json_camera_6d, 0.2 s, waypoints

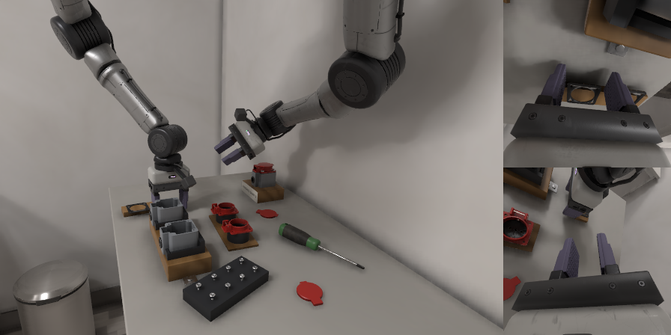R -75 -36 844, -83 56 2, -52 -78 33, 30. L -214 98 822, -5 95 30, -87 11 -49, 59. Base. Camera 372, 4 -95 -30
{"right": {"position": [-0.075, -0.036, 0.844], "rotation": [-0.200, -0.267, -0.943, -0.525, -0.783, 0.333], "gripper": 0.030}, "left": {"position": [-0.214, 0.098, 0.822], "rotation": [0.499, 0.280, -0.820, -0.865, 0.108, -0.489], "gripper": 0.059}, "base": [0.000, 0.000, 0.000]}

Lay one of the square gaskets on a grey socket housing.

{"right": {"position": [-0.075, -0.036, 0.844], "rotation": [-0.199, -0.264, -0.944, -0.525, -0.785, 0.330], "gripper": 0.030}, "left": {"position": [-0.214, 0.098, 0.822], "rotation": [0.499, 0.280, -0.820, -0.866, 0.108, -0.489], "gripper": 0.024}, "base": [0.000, 0.000, 0.000]}
